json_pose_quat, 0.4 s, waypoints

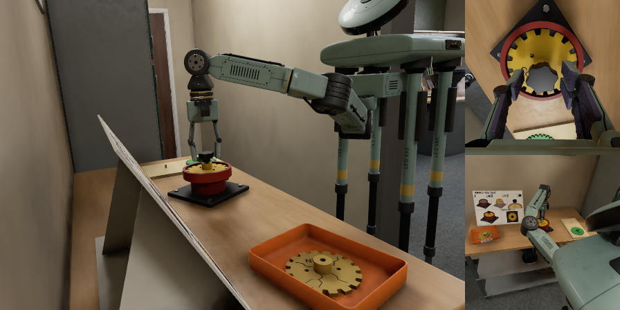R 811 -81 123, 0 0 -100, 91 -42 0, 53. Camera 1252 691 317, -55 -80 -22, -82 58 -5
{"arm": {"position": [0.811, -0.081, 0.123], "rotation": [0.000, -0.844, -0.536, -0.001], "gripper": 0.053}}

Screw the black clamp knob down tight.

{"arm": {"rotation": [0.000, -0.506, -0.863, -0.001]}}
